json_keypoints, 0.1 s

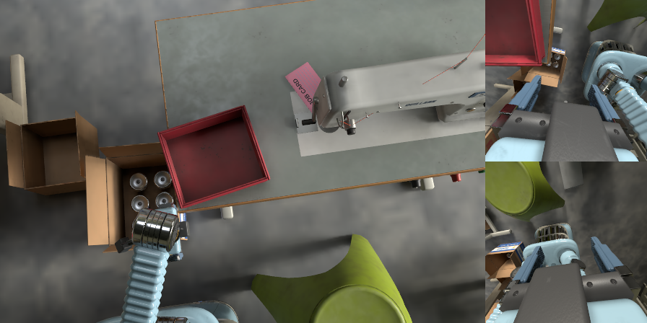R 424 -202 887, 0 0 -100, 0 -100 0, 94. L 151 475 875, 0 0 -100, 0 -100 0, 94. Camera 305 423 1962, 3 18 -98, 99 -14 0
{"right": {"points": [423.8, -202.1, 1007.0, 424.1, -145.1, 887.0, 424.1, -259.1, 887.0]}, "left": {"points": [151.1, 474.7, 995.2, 151.0, 417.7, 875.2, 151.0, 531.7, 875.3]}}

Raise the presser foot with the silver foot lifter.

{"right": {"points": [423.8, -202.3, 1030.7, 423.9, -145.4, 910.6, 423.9, -259.4, 910.7]}, "left": {"points": [150.9, 474.4, 1017.8, 150.8, 417.4, 897.9, 150.8, 531.4, 897.8]}}
